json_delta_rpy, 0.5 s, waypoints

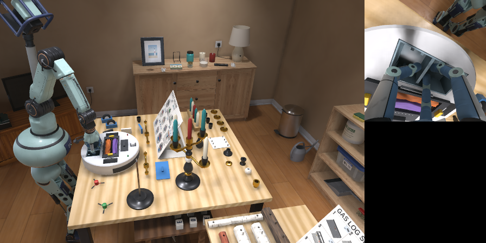R 292 -205 68, -1 8 -100, 1 100 8, 20, tips 0 -18 147, 14 11 146, -13 11 146. Base. Camera 557 -1543 1080, 17 83 -53, 98 -19 2

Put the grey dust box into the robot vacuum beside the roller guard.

{"arm": {"position": {"x": 2.7, "y": 1.5, "z": 22.5}, "rotation": {"roll": -0.5, "pitch": 0.1, "yaw": 0.5}, "grip": 0.31, "thumb": {"thumb_x": 0.0, "thumb_y": -8.7, "thumb_z": -0.3}, "index": {"index_x": 13.9, "index_y": 3.4, "index_z": 0.7}, "middle": {"middle_x": -15.8, "middle_y": 3.4, "middle_z": 0.4}}, "base": {"forward": -0.2, "left": 0.0, "turn_left": 0.0}}
